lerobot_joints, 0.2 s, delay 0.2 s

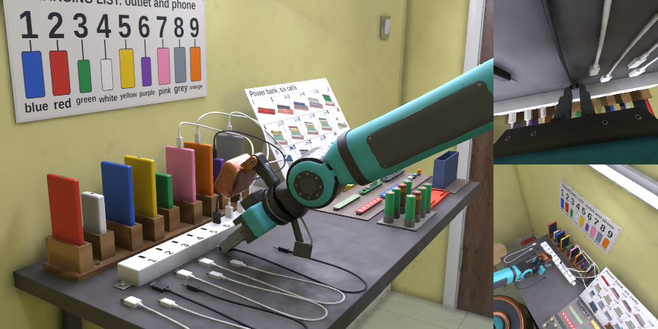R joints -16 -13 133 -5 10 6, 618 160 23, 73 20 -65, -26 96 0, 15. Base. Camera -55 753 384, 71 -67 -23, -69 -73 -1
{"j1.pos": -16.4, "j2.pos": -12.7, "j3.pos": 133.3, "j4.pos": -5.2, "j5.pos": 10.1, "j6.pos": 5.7, "grip.pos": 13, "forward.pos": 0.0, "left.pos": 0.0, "turn_left.pos": 0.0}

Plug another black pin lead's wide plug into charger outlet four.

{"j1.pos": -10.2, "j2.pos": -10.8, "j3.pos": 124.5, "j4.pos": 18.9, "j5.pos": 33.0, "j6.pos": -29.9, "grip.pos": 0, "forward.pos": 0.0, "left.pos": -0.1, "turn_left.pos": 0.0}
